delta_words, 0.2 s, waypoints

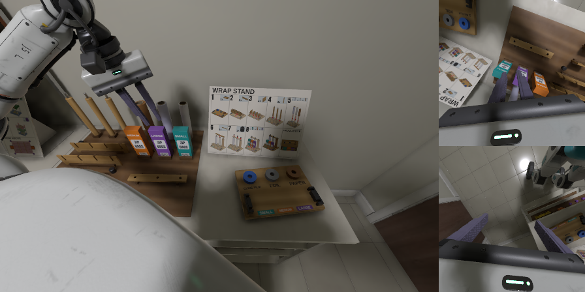R 474 214 -75, 0 100 0, -83 0 56, 128. L -206 255 375, 15 98 15, -88 20 -43, 26. Base. Head 34 45. Camera 525, 0 71 71, 100 0 0

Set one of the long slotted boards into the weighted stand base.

R tipaway 0 L left 50 down 18 away 16 ccw 9 B500500500
